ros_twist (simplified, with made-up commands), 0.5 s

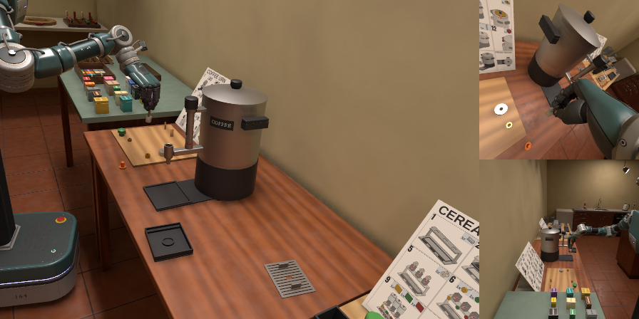R 513 -299 239, 0 0 -100, 77 -64 0, 0, tips 15 43 124, 24 56 126, 6 51 125, -10 42 60, -22 40 54. Base. Camera 448 -1479 656, 29 85 -45, 96 -27 12

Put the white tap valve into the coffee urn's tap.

twist: {linear: {x: 0.023, y: -0.219, z: 0.062}, angular: {x: 0.00, y: 0.00, z: 0.00}}
gripper: {position: 0.000}
thumb: {thumb_x: 0.000, thumb_y: 0.000, thumb_z: 0.000}
index: {index_x: 0.000, index_y: 0.000, index_z: 0.000}
middle: {middle_x: 0.000, middle_y: 0.000, middle_z: 0.000}
ring: {ring_x: 0.000, ring_y: 0.000, ring_z: 0.000}
little: {little_x: 0.000, little_y: 0.000, little_z: 0.000}
cmd_vel: {linear: {x: 0.000, y: 0.000}, angular: {z: 0.000}}
